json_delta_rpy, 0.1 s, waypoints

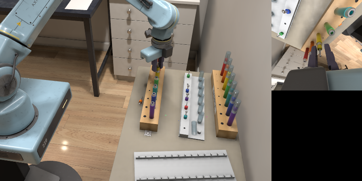R 519 267 123, 0 -1 -100, -68 -74 1, 20. Camera 546 -500 684, -11 74 -67, 99 15 1

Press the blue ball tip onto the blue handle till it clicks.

{"arm": {"position": {"x": 0.0, "y": 0.0, "z": 10.0}, "rotation": {"roll": 0.5, "pitch": 0.2, "yaw": 0.2}}}
